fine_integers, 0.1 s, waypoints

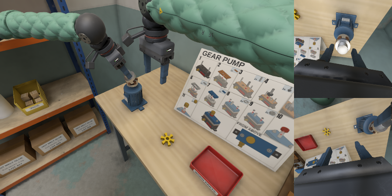R 606 267 250, 0 0 -100, -9 100 0, 73. L 556 418 197, 44 2 -90, -1 100 1, 56. Camera 378 -70 520, 36 63 -68, 86 -51 -2
60637,26702,24961,-1417,31377,-10,7300,55577,41751,19684,-39,26838,216,5560

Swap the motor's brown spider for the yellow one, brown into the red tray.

60643,26696,24989,-1402,31374,-33,7300,56264,41740,18260,-47,26793,110,5560
